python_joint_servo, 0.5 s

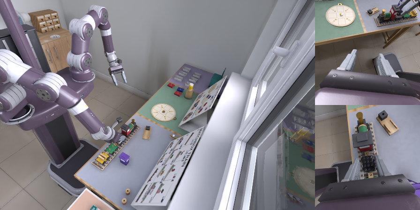R joints -23 25 77 52 -108 -34 -131, 400 85 65, 0 58 -82, 100 -1 0, 46. L joints 99 22 42 108 50 48 8, 154 410 154, 62 -29 -73, -43 -90 -1, 62. Torso joints 721. Base. Camera 826 -364 891, -31 67 -68, 86 49 9
right.servo_j([-0.401, 0.433, 1.337, 0.902, -1.878, -0.593, -2.291])
right.gripper.move(0.046)
left.servo_j([1.726, 0.381, 0.730, 1.892, 0.868, 0.836, 0.145])
left.gripper.move(0.062)
torso.move(0.721)
base.move(0.000, 0.000, 0.000)

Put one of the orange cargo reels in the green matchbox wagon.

right.servo_j([-0.281, 0.382, 1.248, 0.968, -1.997, -0.668, -2.225])
left.servo_j([1.725, 0.379, 0.731, 1.893, 0.869, 0.835, 0.144])
